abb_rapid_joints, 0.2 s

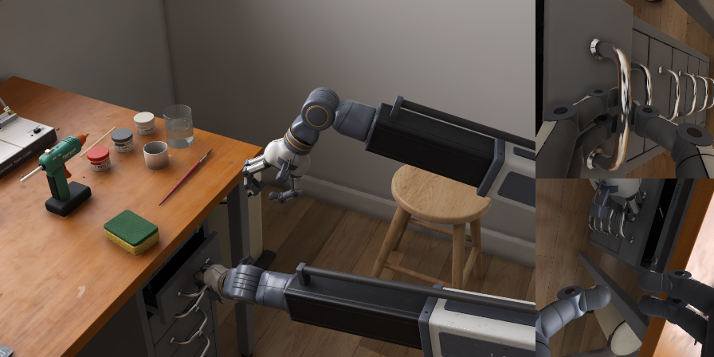R joints -11 102 195 5 -74 -10, 752 -18 769, 44 17 -88, 83 31 47, 22, tips 0 -20 129, 12 19 131, -12 19 130. L joints -1 76 230 36 -34 -31, 850 81 545, 69 -34 -64, -68 1 -73, 0, tips 0 4 142, 12 -4 146, -12 1 143. Torso joints 351. Camera 246 863 1570, 39 -70 -60, -88 -48 -2
T_ROB_R: MoveAbsJ [-10.7,101.8,195.1,4.8,-73.8,-10.0], vmax, fine, tool0;
T_ROB_R: g_MoveTo 22.0;
T_ROB_R: Set_thumb [0.0,-20.2,129.4];
T_ROB_R: Set_index [11.5,18.6,130.5];
T_ROB_R: Set_middle [-11.5,19.1,130.5];
T_ROB_L: MoveAbsJ [-0.7,76.0,229.9,35.8,-34.1,-30.9], vmax, fine, tool0;
T_ROB_L: g_MoveTo 0.0;
T_ROB_L: Set_thumb [0.0,4.4,142.2];
T_ROB_L: Set_index [11.5,-4.1,145.8];
T_ROB_L: Set_middle [-11.5,0.9,142.7];
Set_torso [350.8];

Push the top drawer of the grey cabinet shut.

T_ROB_R: g_MoveTo 22.1;
T_ROB_R: Set_thumb [0.0,-20.8,129.5];
T_ROB_R: Set_index [11.5,18.9,129.9];
T_ROB_R: Set_middle [-11.5,19.2,130.4];
T_ROB_L: MoveAbsJ [-0.7,76.4,250.0,35.8,-33.3,-31.1], vmax, fine, tool0;
T_ROB_L: g_MoveTo 0.3;
T_ROB_L: Set_thumb [0.0,-17.0,128.5];
T_ROB_L: Set_index [11.5,7.1,140.1];
T_ROB_L: Set_middle [-11.5,11.9,136.5];
